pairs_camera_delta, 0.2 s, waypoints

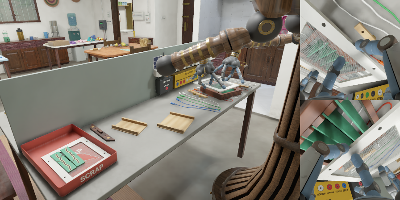R 581 -158 1557, -33 93 14, -77 -18 -61, 13, tips 0 -16 179, 146 0 158, 0 16 179, -146 0 158. L 418 -113 1460, 29 80 52, -78 52 -35, 36, tips 0 28 179, 146 0 157, 0 -28 178, -145 0 159. Base. Camera 1397, -3 -92 -39

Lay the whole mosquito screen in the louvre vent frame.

R: position x=+29 y=-12 z=+25 rotation rx=+0.0 ry=+2.3 rz=+1.0 grip=-13 thumb thumb_x=+0 thumb_y=+6 thumb_z=-3 index index_x=+0 index_y=+0 index_z=+0 middle middle_x=+0 middle_y=+0 middle_z=+0 ring ring_x=+1 ring_y=+0 ring_z=+0 | L: position x=+30 y=-16 z=+32 rotation rx=+0.9 ry=+2.4 rz=+0.6 grip=-15 thumb thumb_x=+0 thumb_y=-7 thumb_z=-3 index index_x=-1 index_y=+0 index_z=+1 middle middle_x=+0 middle_y=+0 middle_z=+0 ring ring_x=-2 ring_y=+0 ring_z=-1 | base forward=+0 left=+0 turn_left=+0.0
